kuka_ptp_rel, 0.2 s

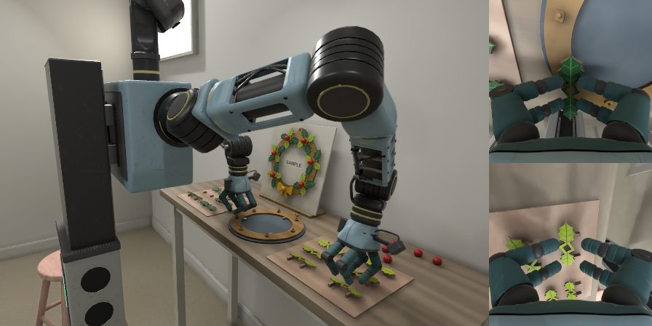R joints -35 114 0 111 -74 64 25, 321 -410 18, -28 1 -96, -96 7 28, 25, tips 19 -21 109, 19 21 109, -19 21 109, -19 -21 109. L joints 84 22 -105 117 -103 78 12, 328 16 24, 0 1 -100, 10 -100 -1, 16, tips 19 16 108, 19 -16 108, -19 -16 108, -19 16 108. Torso joints 686. Base. Camera -178 -749 397, 56 80 -22, 82 -57 1

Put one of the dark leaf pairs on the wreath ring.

R: PTP_REL {A1 -0.03, A2 -0.04, A3 0.00, A4 -0.08, A5 0.01, A6 0.00, A7 -0.09}
R: GRIP(25.2)
L: PTP_REL {A1 -0.28, A2 -0.23, A3 -0.27, A4 -0.32, A5 -0.34, A6 -0.23, A7 0.04}
L: GRIP(1.4)
